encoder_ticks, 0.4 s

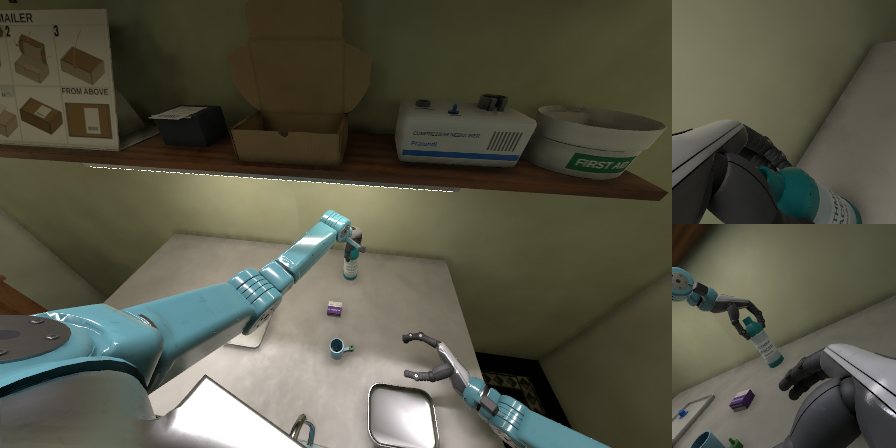R joints 49 28 -111 61 45 40 93, 396 -31 880, -25 93 -27, 97 26 -1, 70, tips 15 5 125, 21 89 126, 4 89 125. L joints 42 11 -20 58 13 -58 11, 626 227 931, 0 0 -100, -100 2 0, 49, tips 15 -12 125, 21 -77 126, 4 -76 126. Torso joints 447. Base. Camera 106 37 1514, 69 34 -64, 44 -90 0
2603,2366,780,2747,2558,2507,3108,70,15,5,125,21,89,126,4,89,125,2524,2168,1823,2711,2201,1393,2177,49,15,-12,125,21,-77,126,4,-76,126,447,0,0,2048

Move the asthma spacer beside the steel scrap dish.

2603,2366,780,2747,2558,2507,3108,70,15,4,124,21,89,126,4,89,125,2524,2168,1823,2710,2202,1393,2177,30,18,-54,113,20,-49,118,5,-60,121,447,0,0,2048
